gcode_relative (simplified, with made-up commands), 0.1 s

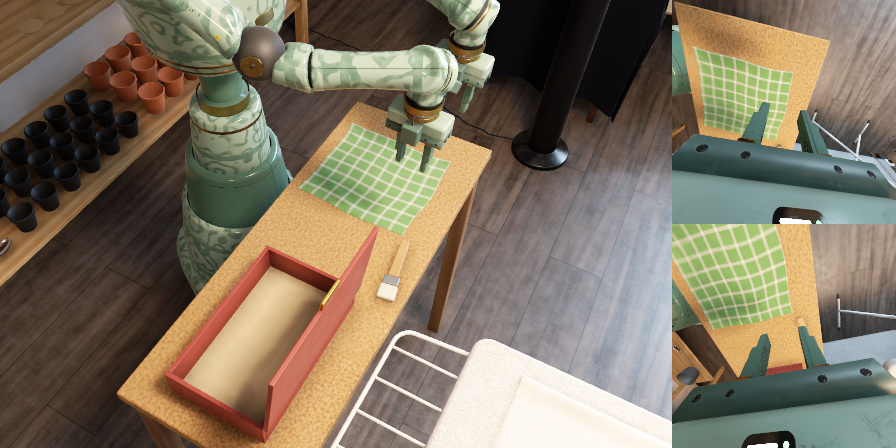R 530 -85 195, -4 0 -100, 100 0 -4, 40. L 527 108 196, -4 0 -100, 100 0 -4, 40. Base. Camera 847 -910 1067, -32 55 -77, 86 51 1

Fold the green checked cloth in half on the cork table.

T1 G91 G1 X-0.2 Y-0.2 Z-9.3
T2 G91 G1 X0.2 Y0.3 Z-9.2
